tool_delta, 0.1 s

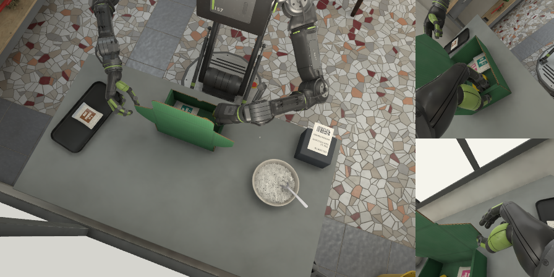R -223 969 424, 72 42 -55, -60 -1 -80, 22, tips 16 30 123, 23 66 125, 6 68 125, -10 40 65, -21 39 59. L 105 1056 421, -1 100 0, 94 1 -35, 4, tips 15 -36 124, 23 -55 126, 6 -56 125, -10 -43 56, -22 -42 51. Base. Camera 1134, 4 95 31, 100 -4 0

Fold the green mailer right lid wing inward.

R507495513500500500491t500506499i500497499m500497499r499500500l500500500 L500500500500500500496t504477491i498513495m499510494r500500500l501500500 B500500500
